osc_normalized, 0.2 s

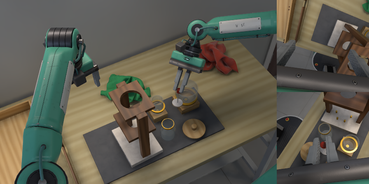R 590 -75 205, -31 63 -71, 89 45 0, 13. L 672 243 357, 0 0 -100, 0 -100 0, 110. Camera 20 429 1179, 52 -31 -79, -58 -81 -6

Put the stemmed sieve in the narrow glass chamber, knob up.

[0.206, 0.140, 0.020, 0.025, 0.008, -0.091, 0.82, 0.000, 0.000, 0.000, 0.000, 0.000, 0.000, -1.00]
